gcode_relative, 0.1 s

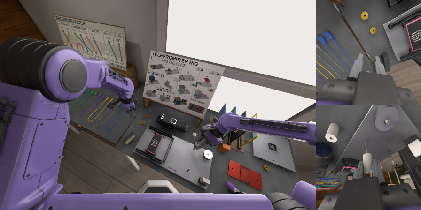R 345 -212 911, -18 50 -85, -94 -34 0, 22. L 520 159 957, -1 1 -100, -91 -43 0, 29. Base. Head 0 52. Camera 126 0 1531, 62 0 -78, 0 -100 0

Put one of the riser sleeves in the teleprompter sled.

T1 G91 G1 X0.1 Y-0.1 Z-10.1 A0.0 B0.0 C0.0 S0.0
